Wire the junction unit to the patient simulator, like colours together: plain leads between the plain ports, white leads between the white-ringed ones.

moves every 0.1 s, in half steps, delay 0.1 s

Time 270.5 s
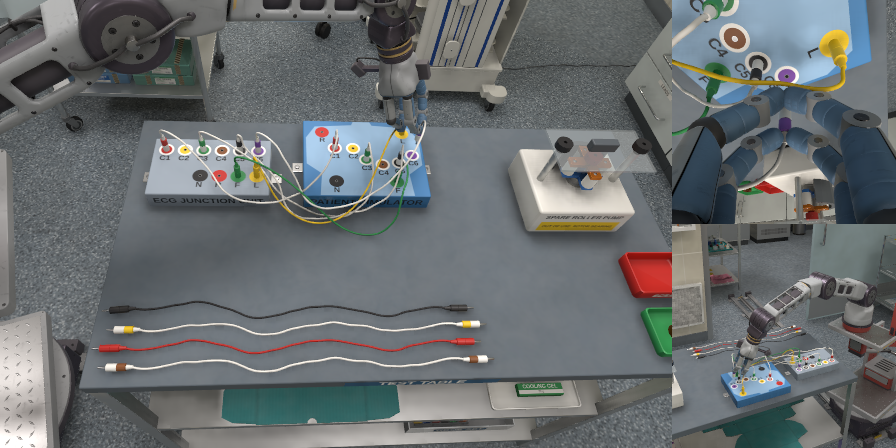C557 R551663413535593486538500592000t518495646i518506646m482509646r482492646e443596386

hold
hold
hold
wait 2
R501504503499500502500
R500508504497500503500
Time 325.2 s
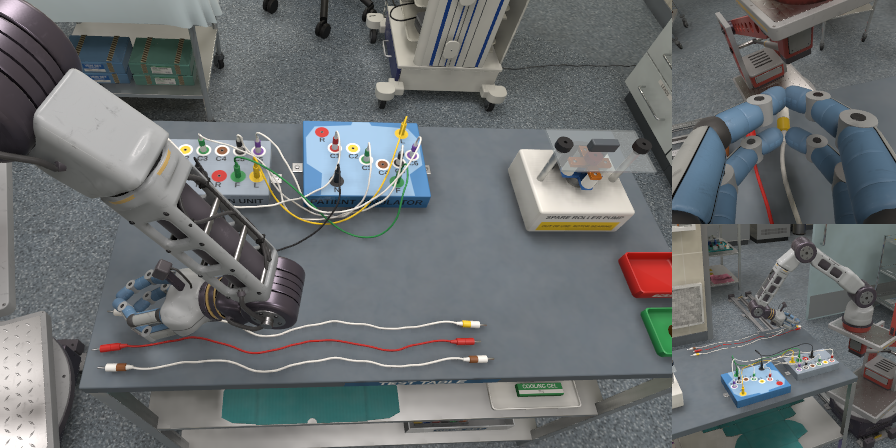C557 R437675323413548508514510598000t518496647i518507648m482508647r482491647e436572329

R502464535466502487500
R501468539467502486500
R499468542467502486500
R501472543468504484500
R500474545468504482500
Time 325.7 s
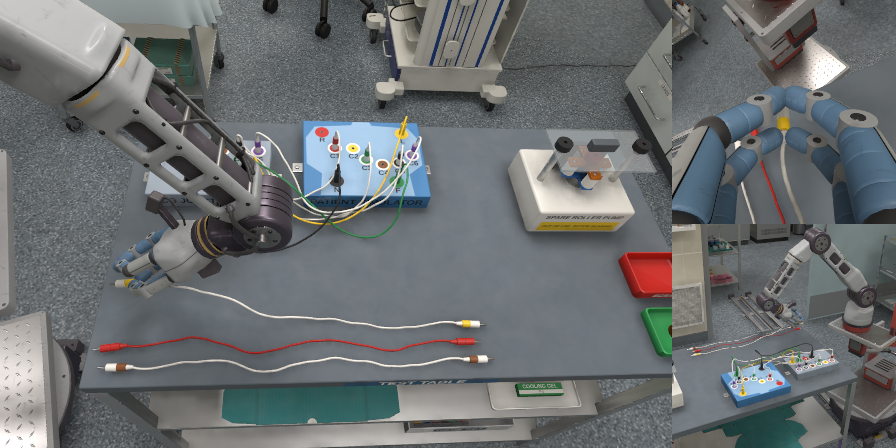C557 R438666333420560492520538590000t518496647i518507648m482508647r482491647e426559341

R497476548468504482500
R496478550471504481500
R496480550472504479500
R496482552472506477500
R496482552474506478500
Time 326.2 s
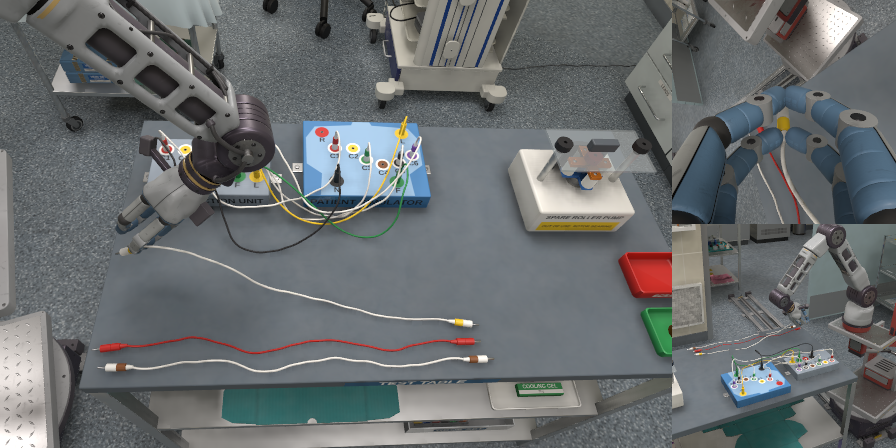C557 R438660346433570476533557575000t518496647i518507648m482508647r482491647e415549353

R496482552476506474500
R495484554476508472500
R497484554479510471500
R498486552483510472500
R498486552483510470500
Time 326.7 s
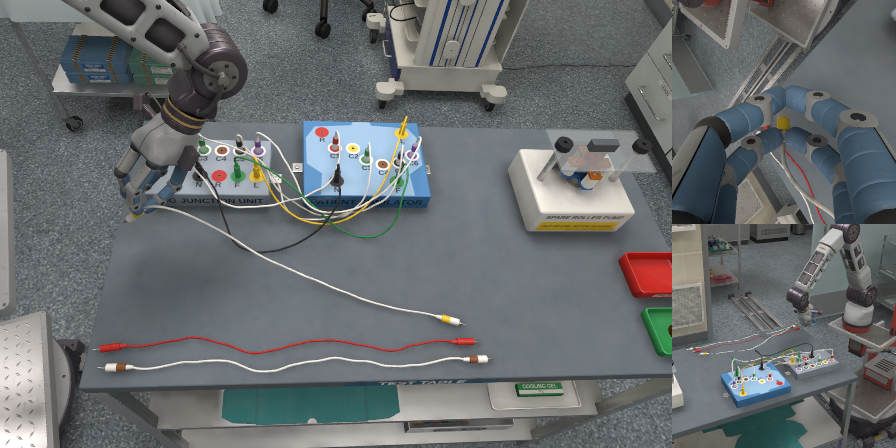C557 R437656360450579464554560559000t518496647i518507648m482508647r482491647e403543362

R499488553486512469500
R499486555488514468500
R499488555490514469500
R501490556492516469500
R503490555495518468500
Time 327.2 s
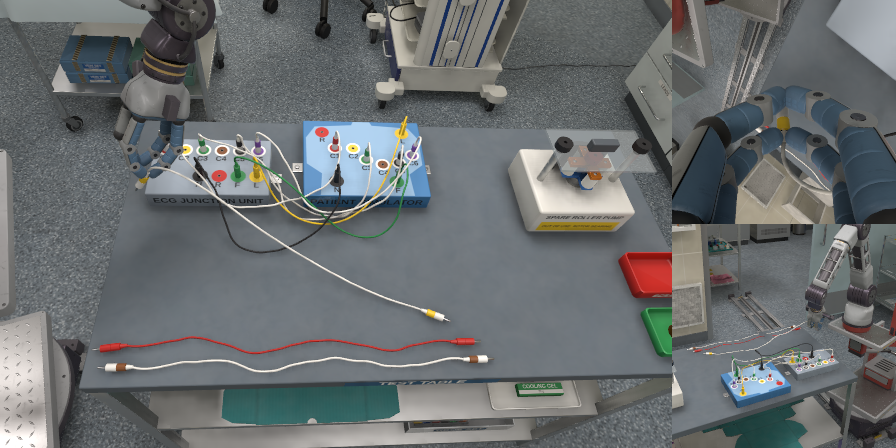C557 R437652375470586459576547545000t518496647i518507648m482508647r482491647e392538367

R503490555497518469500
R503492555498518470500
R504494557500520470500
R504494557501522468500
R507496556502522471500
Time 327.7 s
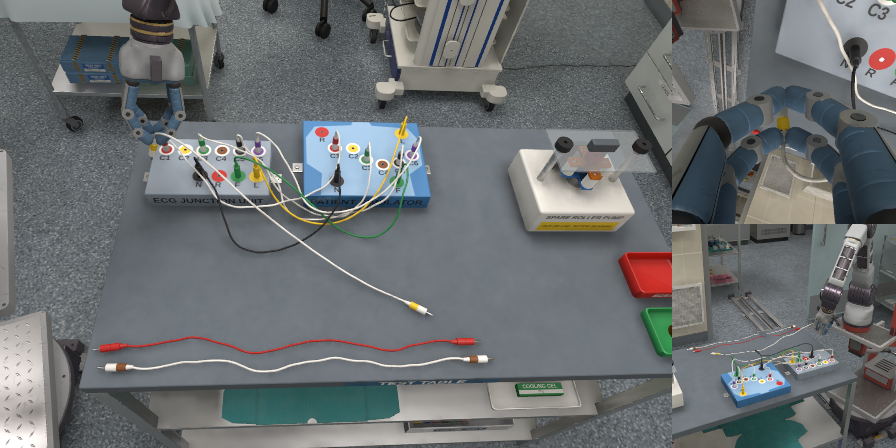C557 R439650391489592461593523528000t518496647i518507648m482508647r482491647e384536370

R507498556506524472500
R508504558507526475500
R506512558506524477500
R509538563502518484500
R507558562496510492500
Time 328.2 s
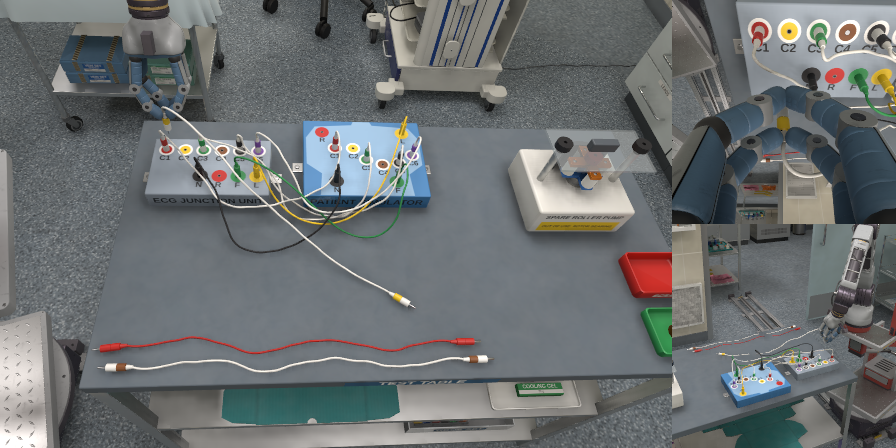C557 R441652407504594467600499507000t518496647i518507648m482508647r482491647e382537375

R504562542494504500500
R502548518494500504500
R501528503
hold
hold
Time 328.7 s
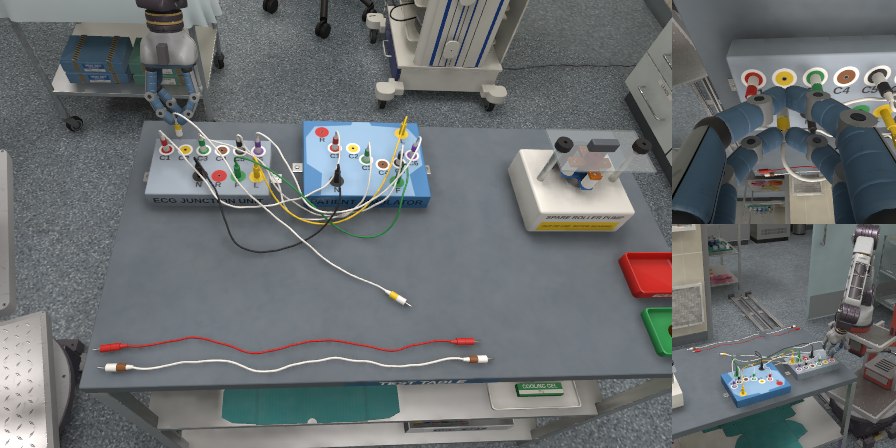C557 R441664415502593462600499504000t518496647i518507648m482508647r482491647e390544387

R502500501
hold
hold
hold
hold
hold
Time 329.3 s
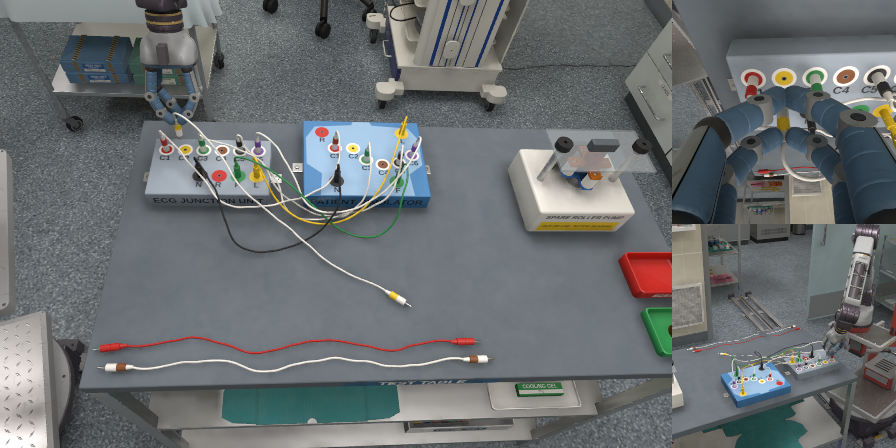C557 R442664415502593463600499504000t518496647i518507648m482508647r482491647e390544387

hold
hold
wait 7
R500504500
R501510503
R501512503501500498500
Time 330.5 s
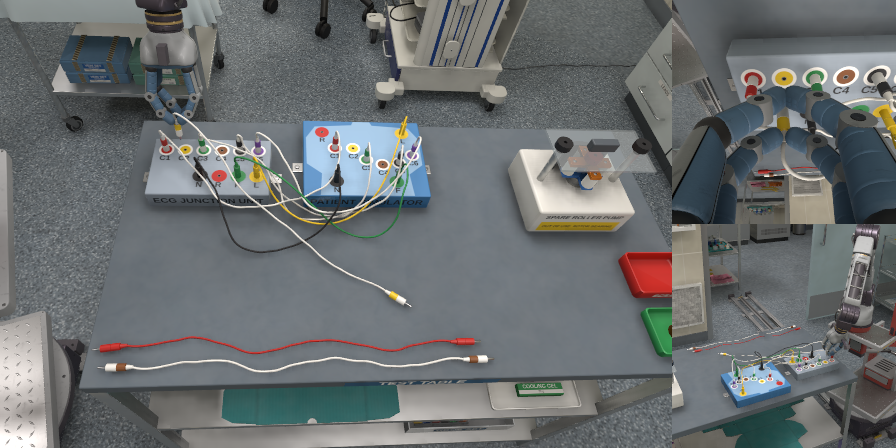C557 R442664415502593463600499504000t518496647i518507648m482508647r482491647e390544387

R502510501
R500510500
R500510500
R500510500
R500510500
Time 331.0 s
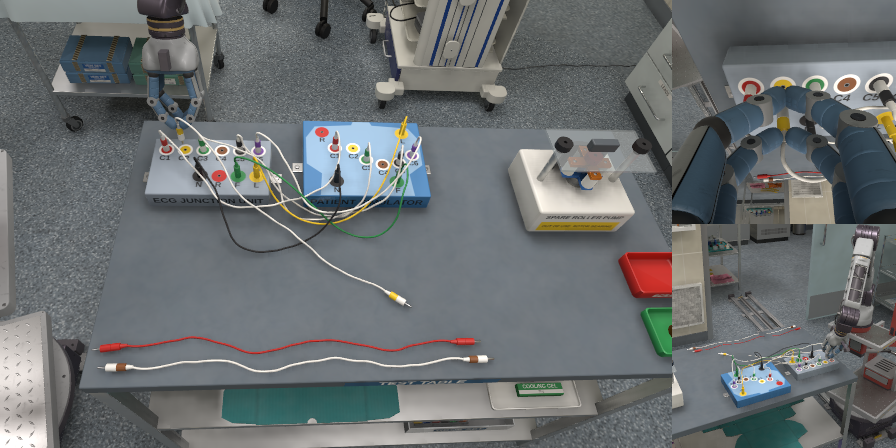C557 R442667415503593463600498504000t518496647i518507648m482508647r482491647e391545388

R500512500
R500512500
R500512500
R500510500
R500506500
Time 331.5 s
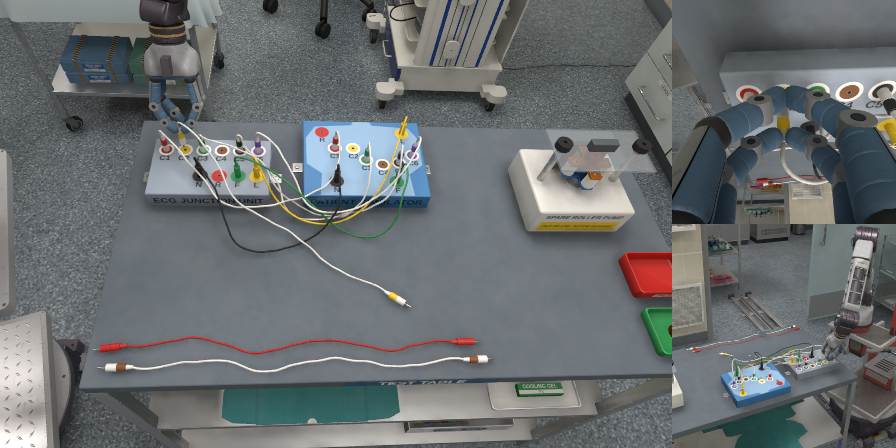C557 R442671415503593463600498504000t518496647i518507648m482508647r482491647e392546390

R500504500
R500504500
R500506500
hold
R500504500
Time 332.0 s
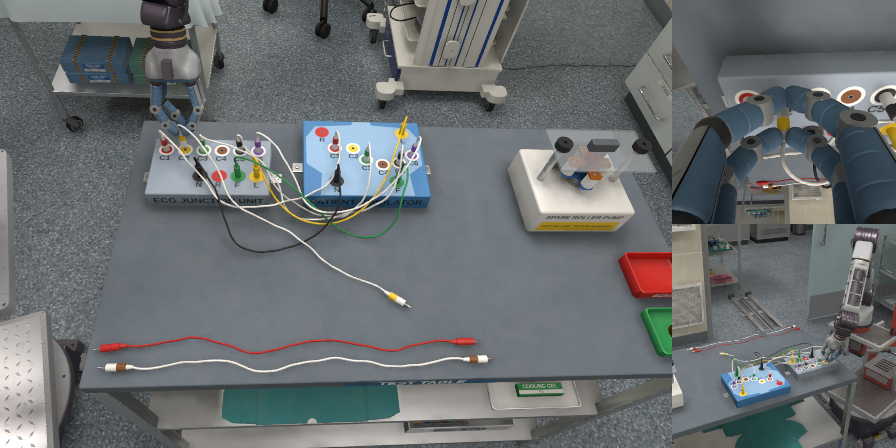C557 R442672415503593463600498504000t518496647i518507648m482508647r482491647e393547390

R500506500
R500506500
R500506500
R500508500
hold
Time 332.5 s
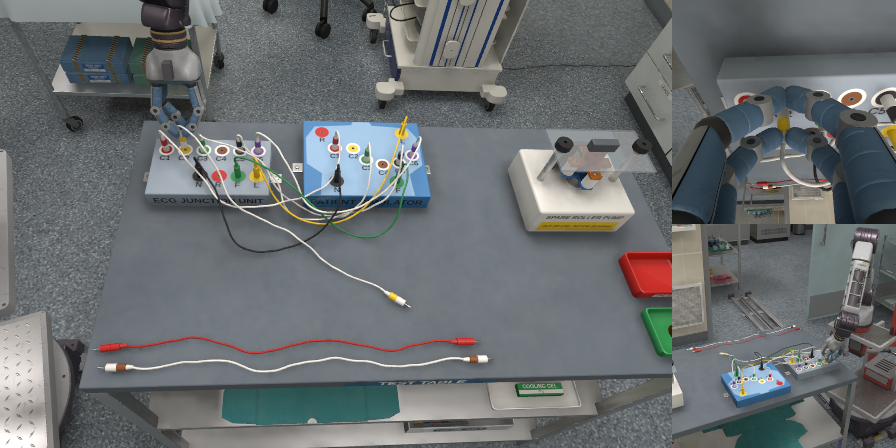C557 R442673415503593463600498504000t518496647i518507648m482508646r482491647e394547391

hold
R501500498
hold
hold
hold
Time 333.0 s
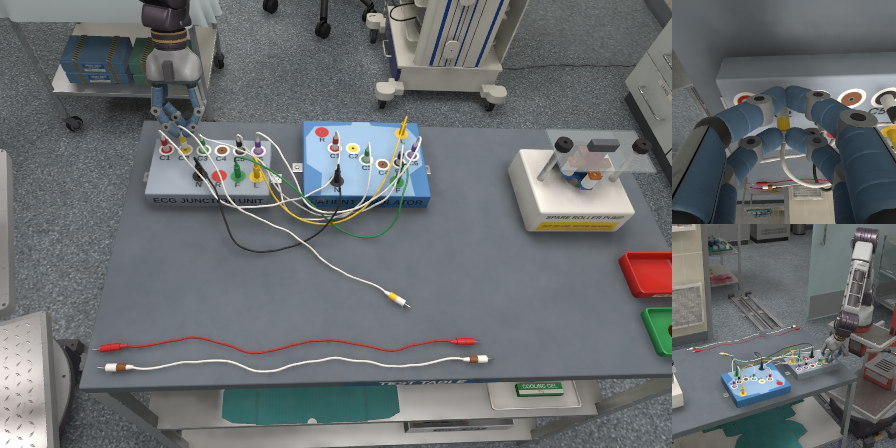C557 R442673415503593463600498504000t518496647i518507648m482508646r482491647e394547391

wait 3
R498502499
R498506499
R500510500
R500512500
R500514500
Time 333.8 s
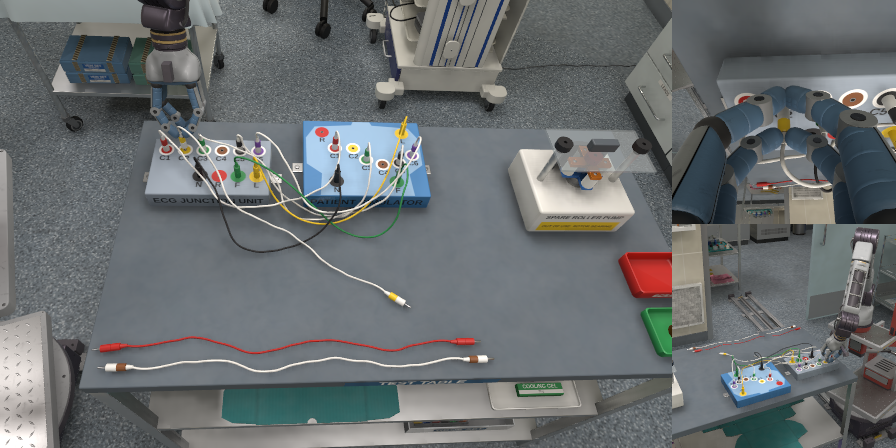C557 R442673415503593463600498504000t518496647i518507648m482508646r482491647e394547391

R500514500
R500516500
R500516500t500508496i500488494m500491496r500509496
R501520498i500488495m500491497r500509497
R501522498
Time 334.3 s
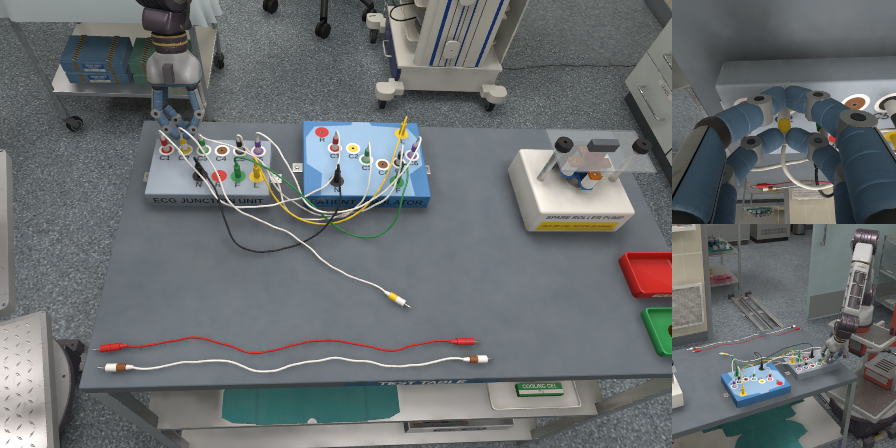C557 R442675415503593462600498504000t518496647i518507648m482508646r482492646e394548392

R501524498
R501520498
R501522498
R501522498
hold
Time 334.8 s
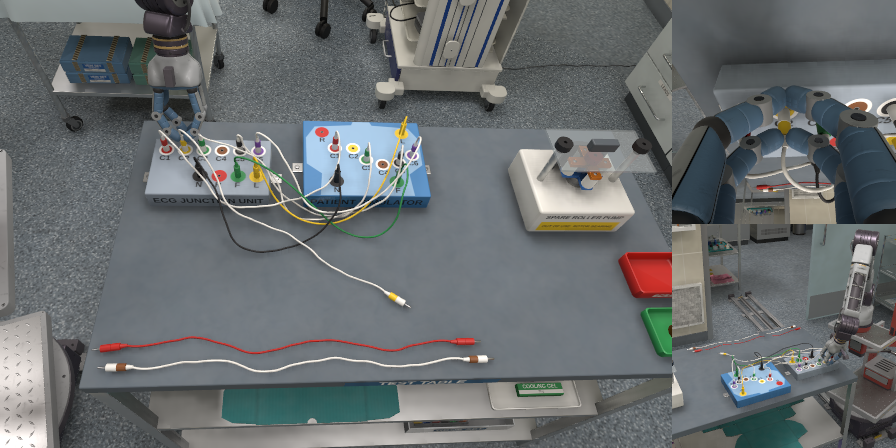C557 R442676415503592462600498504000t518496647i518507648m482509646r482492645e395549393

R500500500502500501500t500505498i500492497m500494499r500505500
hold
R501506498i500492496r500506498
hold
hold
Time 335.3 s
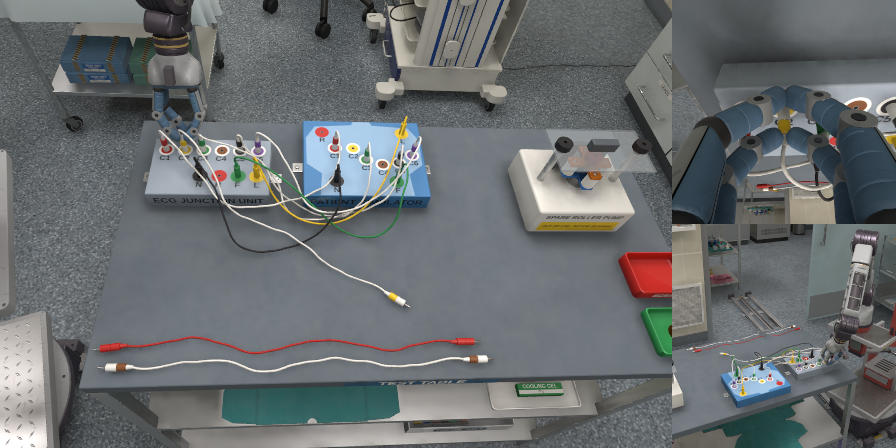C557 R442676415503592462600498504000t518496647i518507648m482509647r482492646e395549393

Rt500506497i500491496
Rt500505497i500492497
hold
R500500500500500500500
hold
Rt500504498i500493497
hold
R500500500
hold
Ri500494497
Rt500504498
hold
Rt500501498i500496498m500495498r500504498
Rt500494499i500503499m500500499r500499499
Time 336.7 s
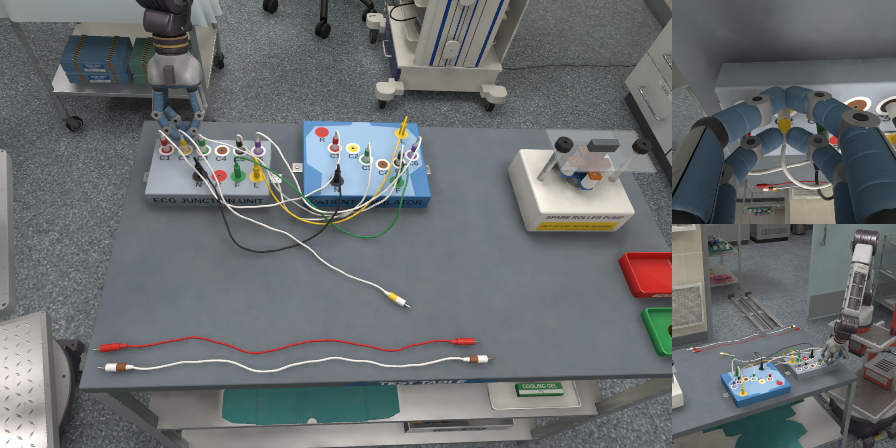C557 R442676415503592462600498504000t518495647i518507647m482509647r482491646e395549392

Rt500489500i500509500m500504500r500495500
Rt500489500i500510500m500505500r500495500
Rt500494500m500505500r500495500
Ri500503500m500503500r500498500
R502482507506500496500m500501500
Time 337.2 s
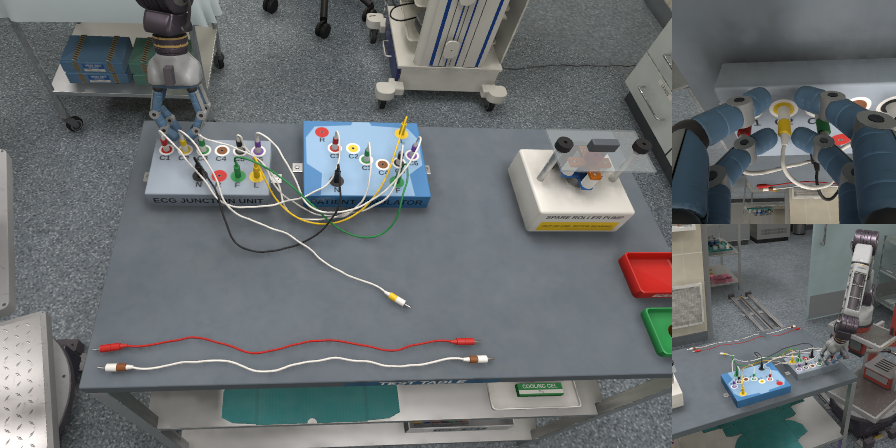C557 R442676415503592462600498504017t518483646i518516647m482514647r482486646e395549392

R503456516512498490500t500501500i500499500
R505438517519502488500
R512434513526508488500
R518440504530514488500i500499500
R520452497529518490500
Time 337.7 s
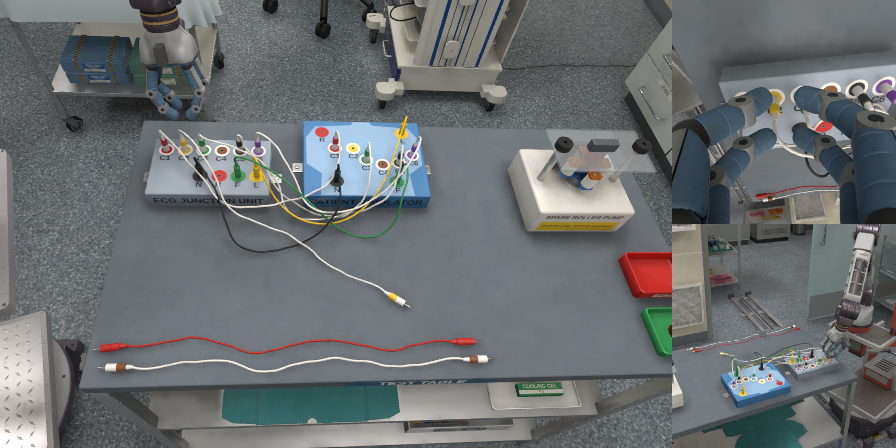C557 R444662419511597478599489499016t518484646i518516647m482515647r482486646e387541384

R528460489528520489500t500501501i500499500
R533466480525522490500
R535474475524524492500t500501500
R536484471524526492500
R539488465522528491500
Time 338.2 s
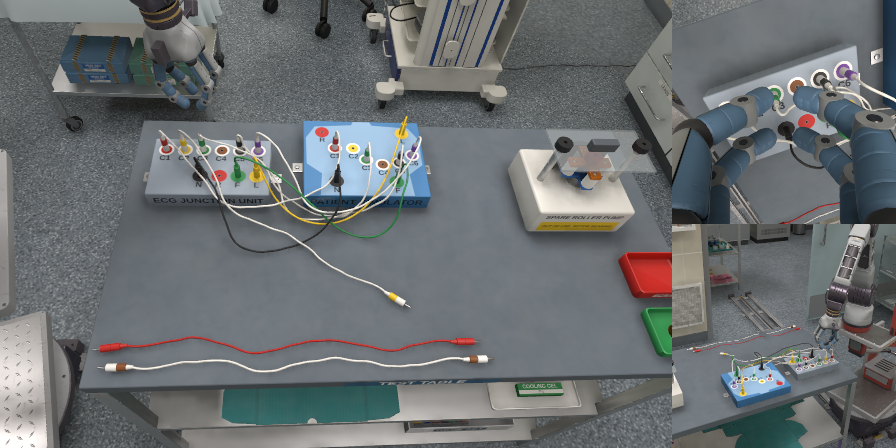C557 R452653415517599500595483475014t518485647i518515647m482515647r482486646e381535370

R539490463522528491500
R539492463521528491500
R542496462521528491500
R542498462521528491500
R541498460519528490500
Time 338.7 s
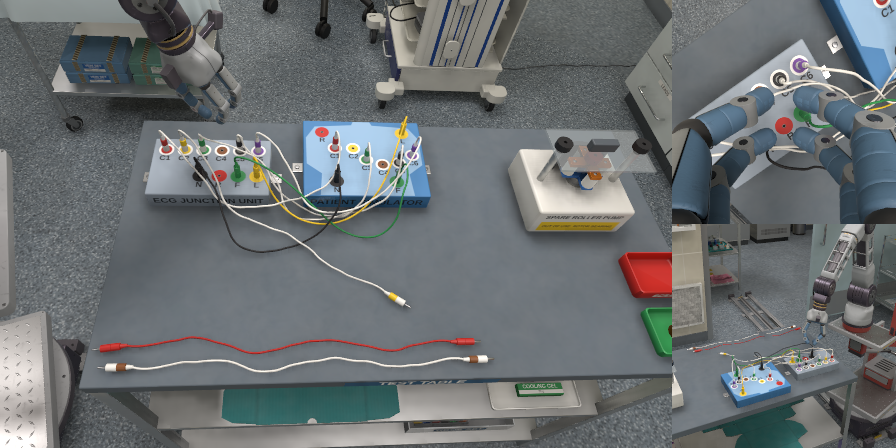C557 R463651407526596513585484450013t518486646i518515647m482515647r482486646e380533362

R542498460517528489500
R543498458518530487500
R544500457516530487500
R544500457514530486500
R545504455513530488500
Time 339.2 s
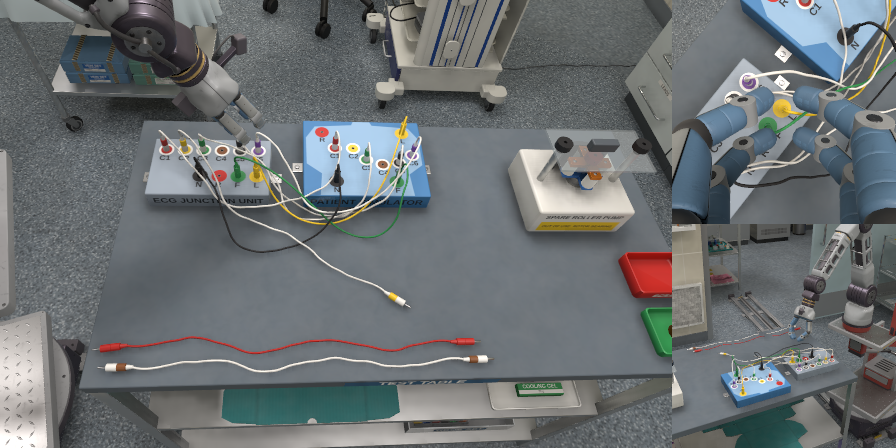C557 R476650394542589520564487424013t518486646i518515647m482515647r482486646e382533358

R543504452513532488500
R545504453512532485500
R545504455512530485500
R546506451510532485500
R549506450511532483500
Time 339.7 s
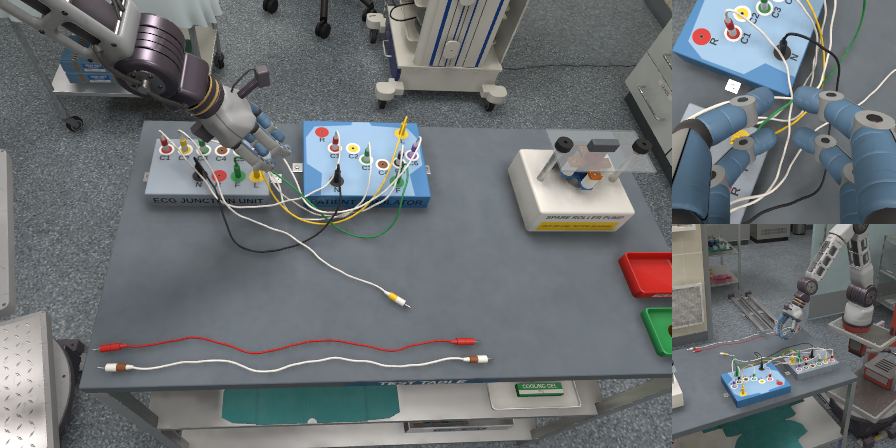C557 R489651381558580516538492408013t518486646i518515647m482515647r482486646e386534356

R548506452509532482500
R549508454509530482500
R548506456507530481500
R550508457506530483500
R550508457504530482500
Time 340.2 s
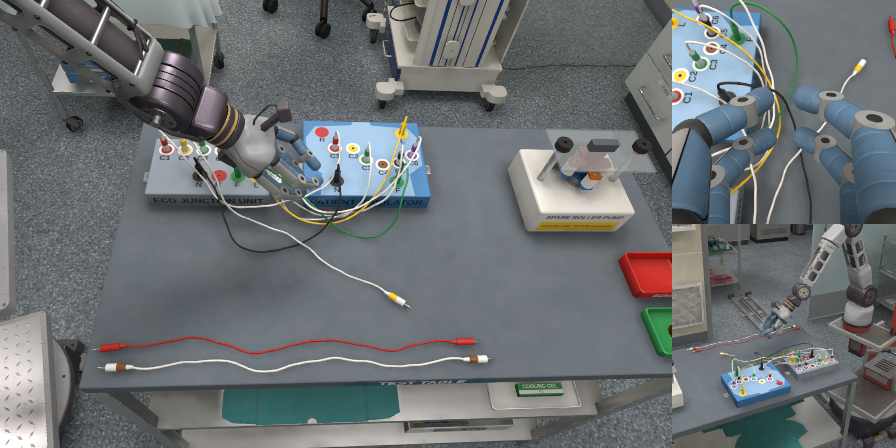C557 R503652369573568503508496400013t518486646i518515647m482515647r482486646e395538355

R550512457504532482500
R550514457503532482500
R553518456501532481500
R550524457498532482500
R549528459498532482500
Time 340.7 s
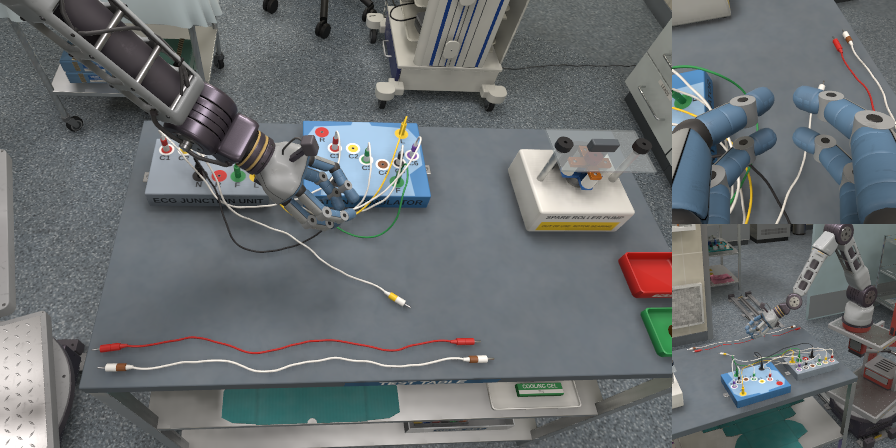C557 R518656356581556482478501402013t518486646i518515647m482515647r482486646e408545357

R551532461497532484500
R549536461495532483500
R546544464494532483500
R542552468493532485500
R538566472493526489500
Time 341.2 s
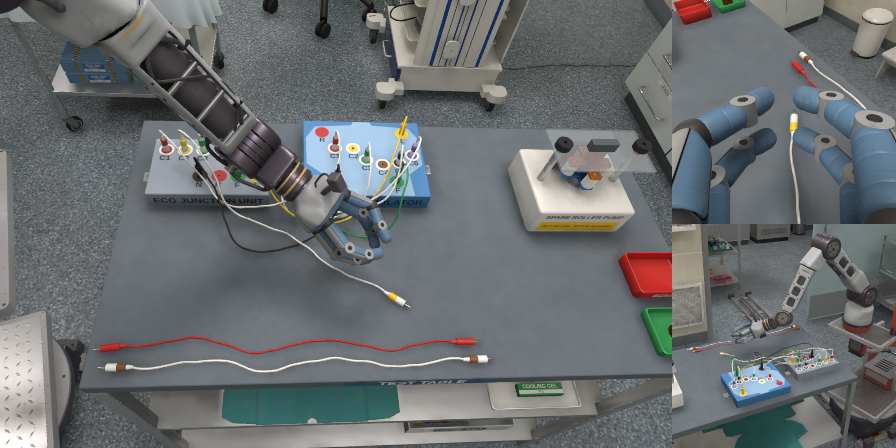C557 R531666344579542456450503413013t518486646i518515647m482515647r482486646e426560361

R538580473494520493500
R529576479496512499500
R514558490497506501500
R504532495499502502500
R502514501
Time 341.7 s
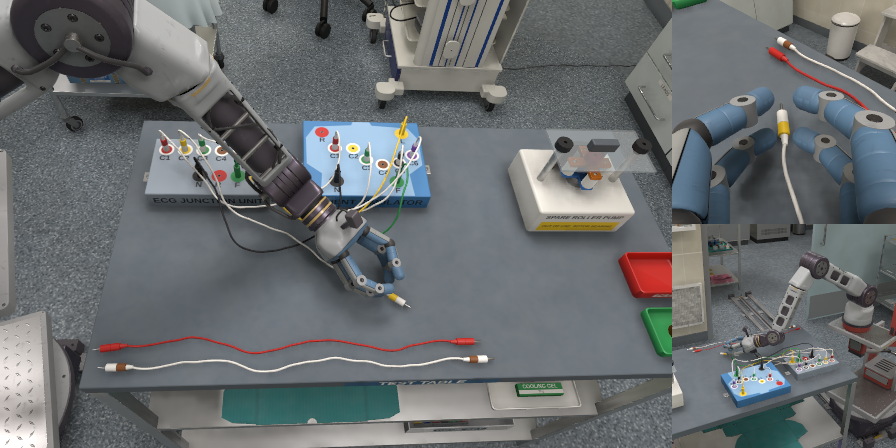C557 R538683339574538444439502421013t518486646i518515647m482515647r482486646e441579364

hold
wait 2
R503500497
R507498494497500501500
R509498493
R508502496497498501500
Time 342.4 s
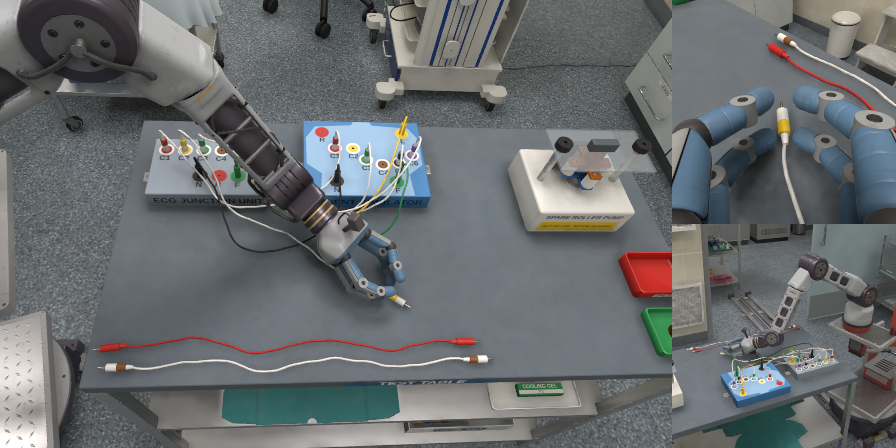C557 R539684338574538444439501421013t518486646i518515647m482515647r482486646e442581364

R505508498
R501510498
R500510500
R500510500
R500512500
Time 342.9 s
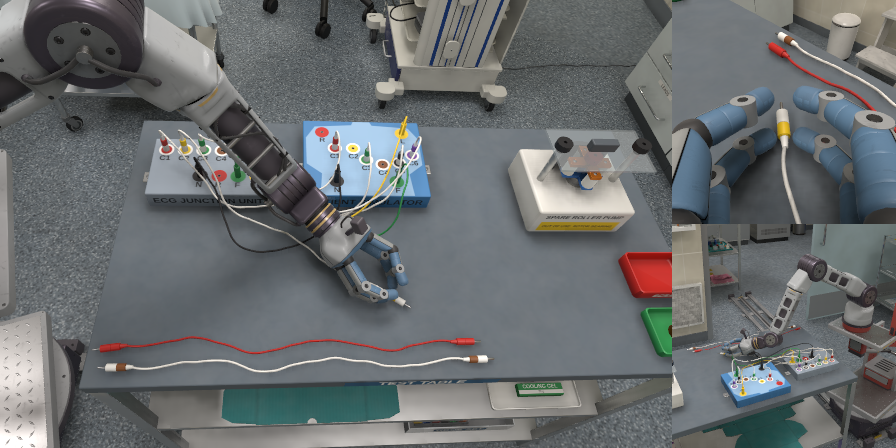C557 R540686338574538444440500420013t518486646i518515647m482515647r482486646e443582364

R500512500
R500510500
R500500500
Rr500500501
hold
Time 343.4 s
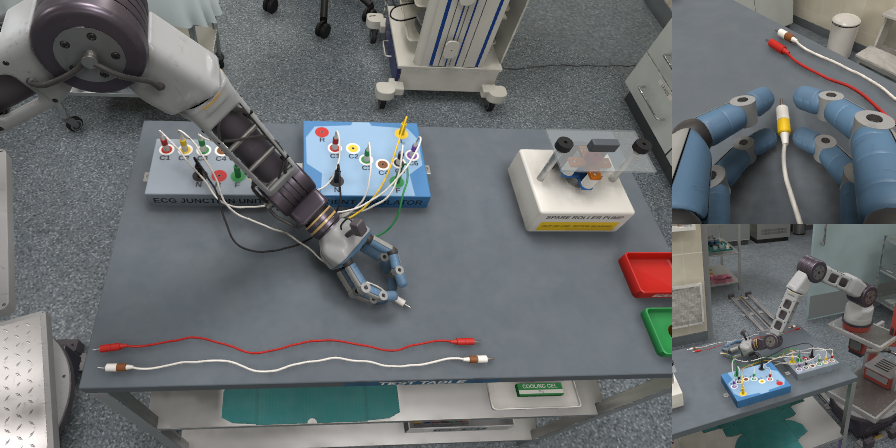C557 R540687338574538444440499420013t518486646i518515647m482515647r482486646e443583364

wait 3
Rt500503500i500497500m500496500r500504500
Rt500504500i500495500m500495500r500506500
R500502500t500504500i500495500m500495500
Rt500504500i500495500m500494500r500506499
Rt500504500i500495500m500494500r500507499
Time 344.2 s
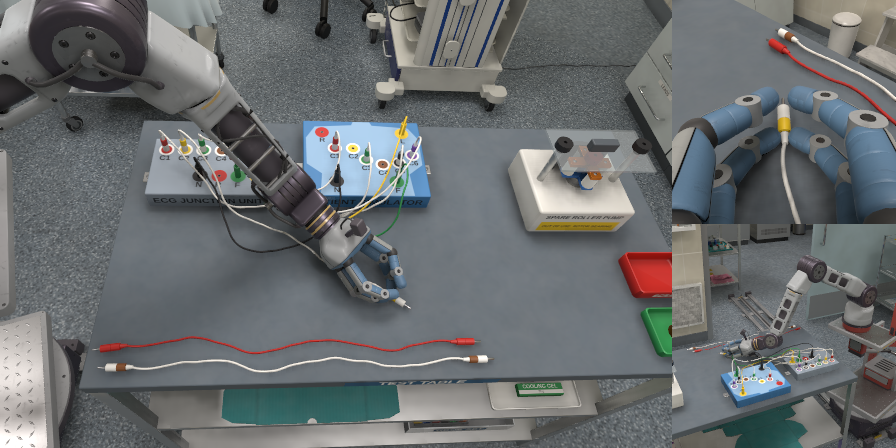C557 R540687338574538444440500420005t518490646i518510647m482511647r482489647e443583364

Rt500504500i500495500m500499499r500502499
Ri500498500m500497499r500503499
Rt500502498i500495497m500492496r500508496
Rt500505497i500490495m500487495r500513495
Ri500492496m500488495r500512495
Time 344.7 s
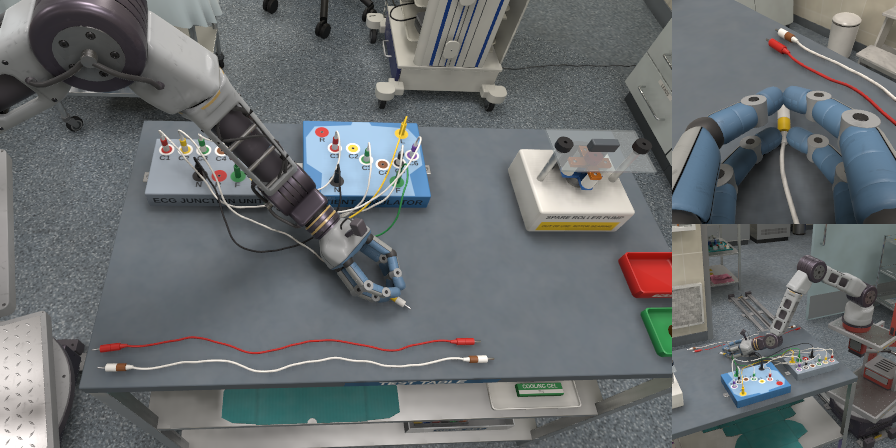C557 R540687338574538444440500420000t518493646i518506646m482509647r482491647e443583364

Rt500503499i500495498m500491497r500510497
Rt500507497i500490495m500486494r500514494
Rt500508497i500489495m500484493r500516493
R497492501
R493476506501500498500
R491452514500492500500i500488495
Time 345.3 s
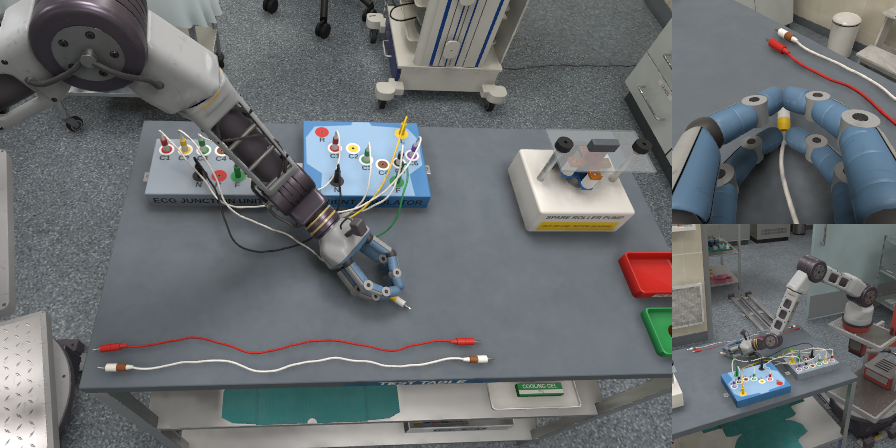C557 R540686338574538444440500420000t518494646i518505646m482508647r482491647e443583364

R488436521500482506500
R487434525500474513500i500488494
R491448524498470516500m500484493r500516492
R496460522496468518500t500508496
R498466523496466518500
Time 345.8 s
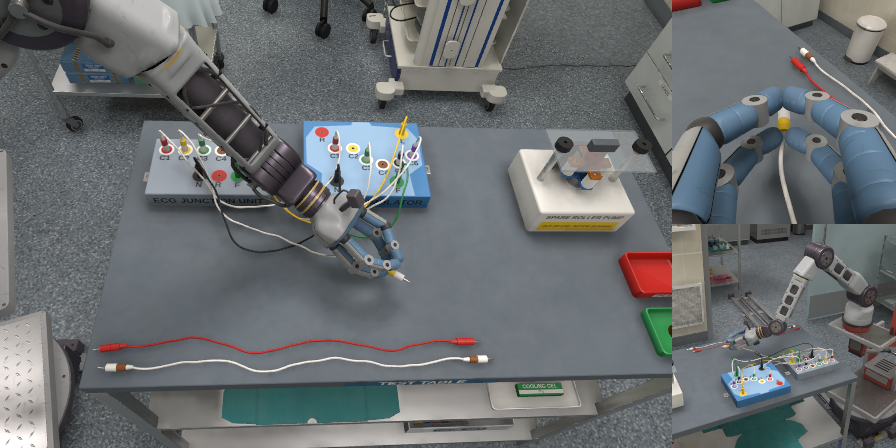C557 R537672344580543458455495411000t518494646i518505646m482508647r482491647e433567361

R497468526494466517500r500516493
R497470526494466517500
R498470527492466516500
R498472529490466515500
R498476533490466515500
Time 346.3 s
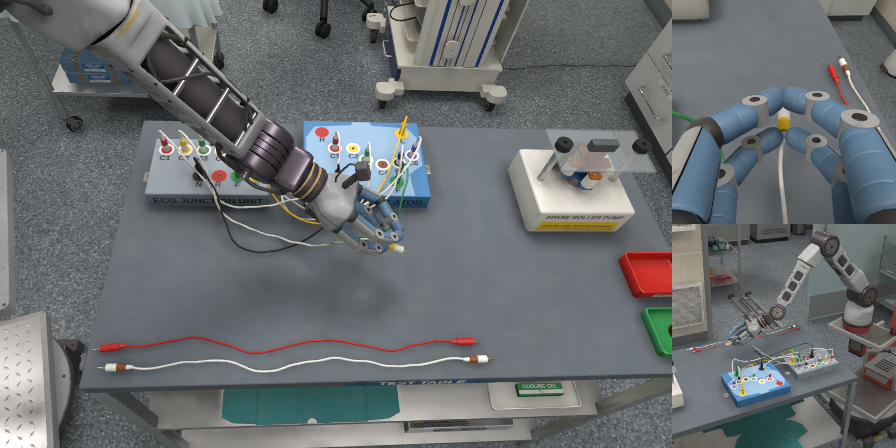C557 R536663351582554480487484402000t518494646i518505646m482508647r482491647e424557356

R499476532489468513500
R499476532489468513500
R498478533487466512500
R498482533487466512500
R498482533485468512500
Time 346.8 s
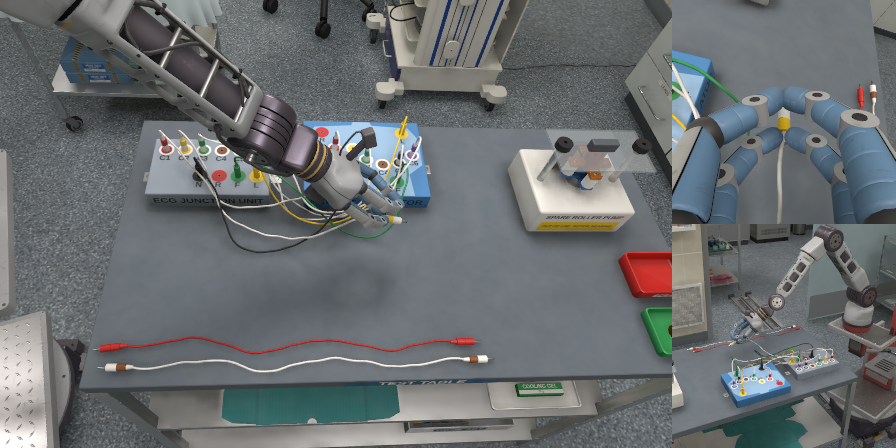C557 R535657361578563498520472406000t518494646i518505646m482508647r482491647e418552355

R498482533485468512500
R497484537485468512500
R498484535483468511500
R498486535483468511500
R498486535483470511500
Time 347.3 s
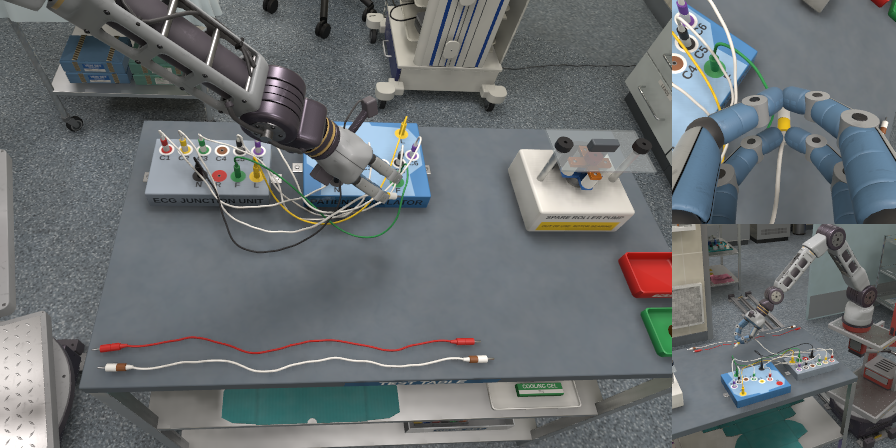C557 R534653370569572510550463422000t518494646i518505646m482508647r482491647e416550355

R498488535484470509500
R496488535482470508500
R494490534481470510500
R494492534481472510500
R496494533482472508500
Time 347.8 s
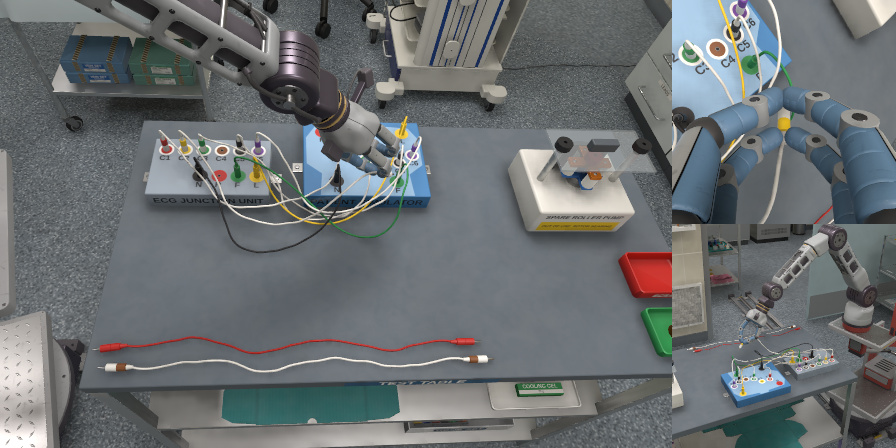C557 R533650380558580515573457447000t518494646i518505646m482508647r482491647e416551358

R494494532480472508500
R494494532479472509500
R494496534479472509500
R494498532479472509500
R492496533479472509500
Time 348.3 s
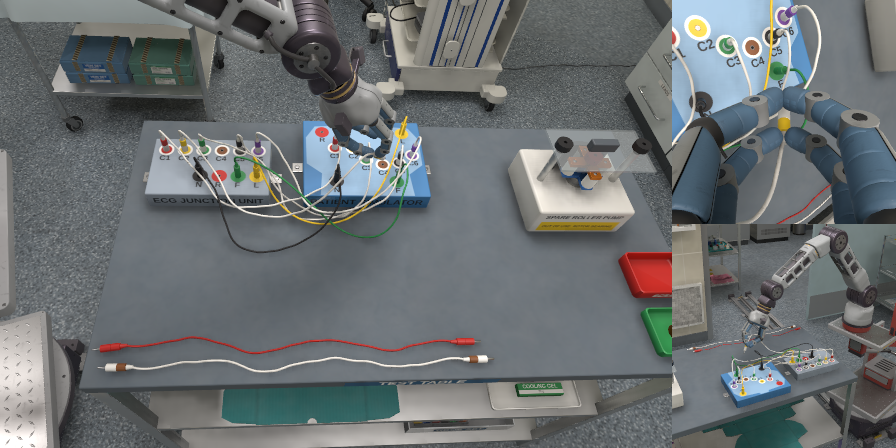C557 R531649389548587513587456477000t518494646i518505646m482508647r482491647e418553362

R492498533478474509500
R492498533478474509500
R494500532478474509500
R493500531478474509500
R492502533476476508500
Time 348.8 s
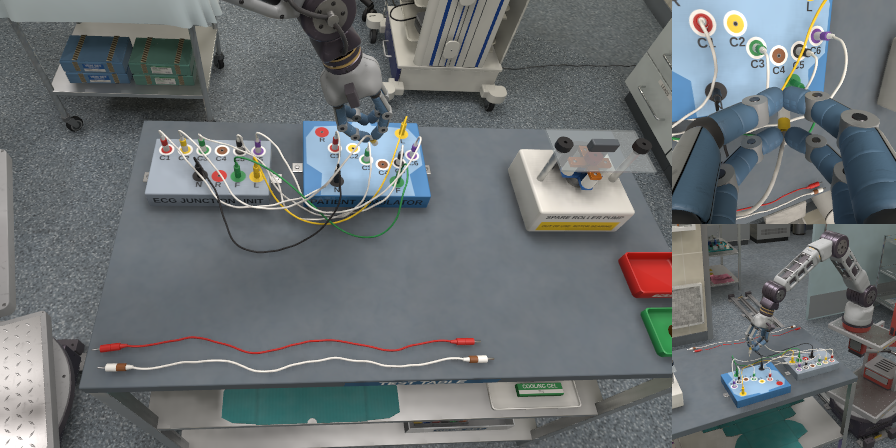C557 R528648397538592505592462509000t518494646i518505646m482508647r482491647e420556368

R492502533476476508500
R493504531475476510500
R493506531475476510500
R492508533475478510500
R492510533473478509500
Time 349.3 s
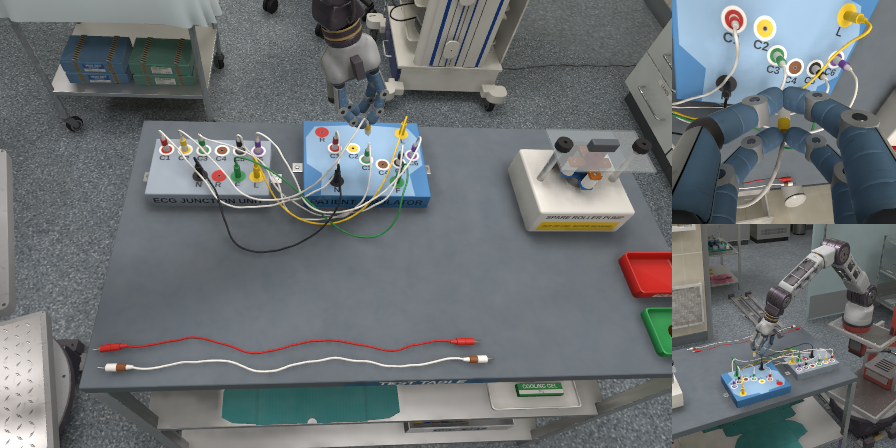C557 R526649406530595490589475538000t518494646i518505646m482508647r482491647e423562377

R492514533473478509500
R491528537475480510500
R490548545477482511500
R492558540484486509500
R496554522491494507500
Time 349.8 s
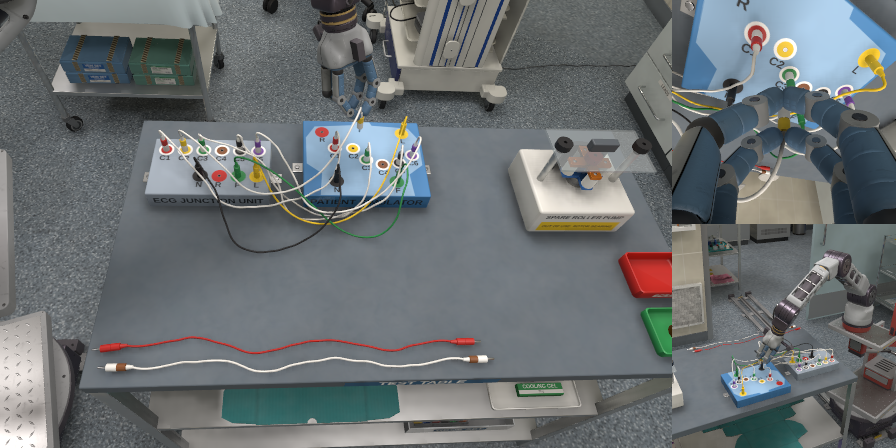C557 R523656416525593473581495558000t518494646i518505646m482508647r482491647e427573389

R499536508
R499518502499500502500
hold
hold
hold
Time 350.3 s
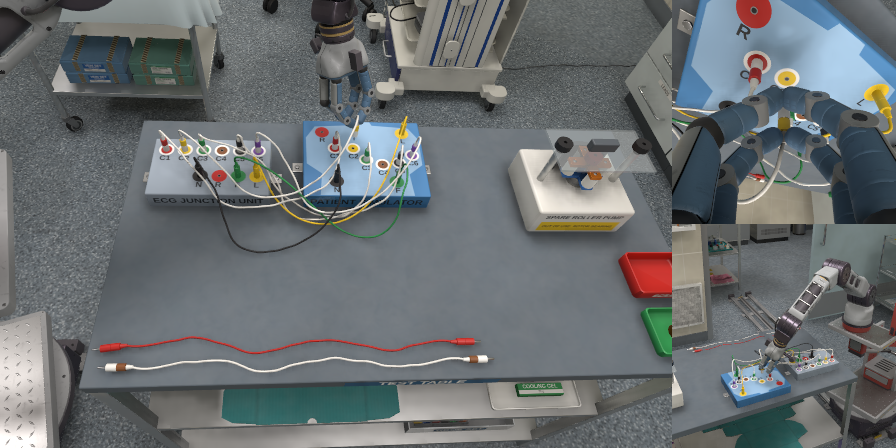C557 R522664419523593470580500561000t518494646i518505646m482508647r482491647e430578392

R502502501
R501506503
R500510504
R502510505499500502500
R502510505
R501510503
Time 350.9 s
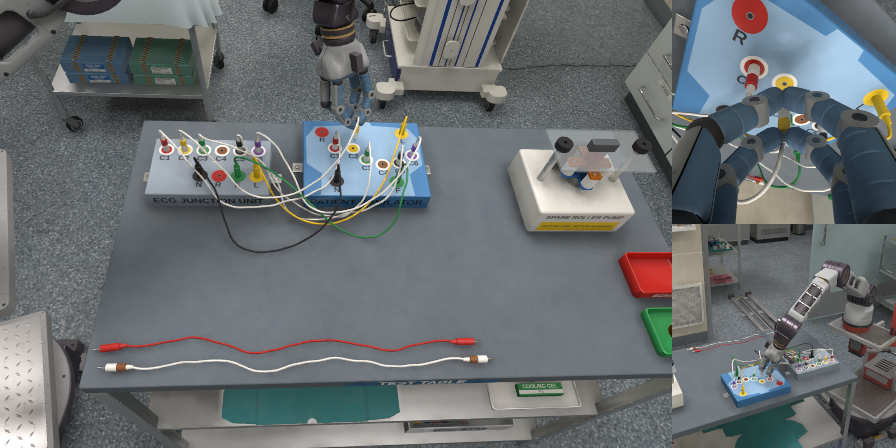C557 R523667419522593470580501560000t518494646i518505646m482508647r482491647e430580393

R499510502
R500512500
R500512500
R500512500
R500512500
